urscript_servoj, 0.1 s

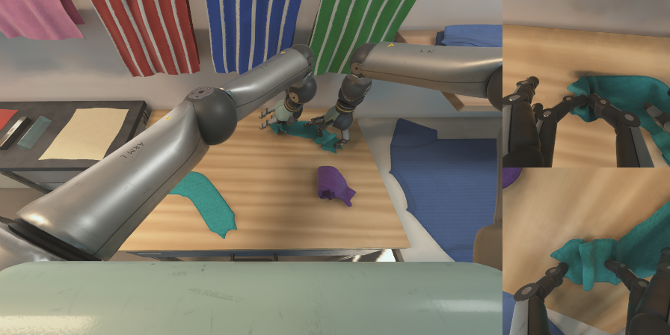R joints 100 35 -121 75 -68 14 91, 618 -304 823, 0 -1 -100, 77 64 -1, 55, tips 0 -37 145, 23 103 129, 0 36 147, -23 103 129. L joints 82 -22 -81 26 -75 -35 -136, 682 -119 850, 40 10 -91, 6 -99 -8, 0, tips 0 11 144, 23 -77 145, 0 -6 143, -23 -77 145. Torso joints 678. Base. Head 0 57. Camera 126 -2 1390, 54 0 -84, 0 -100 0
servoj([1.7497, 0.6108, -2.1090, 1.3160, -1.1882, 0.2388, 1.5917]) # right
rq_move(144) # right
set_thumb([0.000, -0.037, 0.145]) # right
set_index([0.023, 0.103, 0.129]) # right
set_middle([0.000, 0.036, 0.147]) # right
set_ring([-0.023, 0.103, 0.129]) # right
servoj([1.4298, -0.3904, -1.4207, 0.4598, -1.3014, -0.6065, -2.3671]) # left
rq_move(255) # left
set_thumb([0.000, 0.011, 0.144]) # left
set_index([0.023, -0.077, 0.145]) # left
set_middle([0.000, -0.006, 0.143]) # left
set_ring([-0.023, -0.077, 0.145]) # left
set_torso([0.678])
set_base([0.000, 0.000, 0.0000])
set_head([0.0015, 1.0016])

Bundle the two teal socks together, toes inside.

servoj([1.7413, 0.6090, -2.1092, 1.3118, -1.1816, 0.2343, 1.5914]) # right
rq_move(143) # right
set_ring([-0.023, 0.102, 0.129]) # right
set_thumb([0.000, 0.000, 0.138]) # left
set_middle([0.000, 0.007, 0.137]) # left
set_ring([-0.023, -0.078, 0.145]) # left
set_base([0.000, 0.000, -0.0001])
set_head([0.0014, 0.9999])
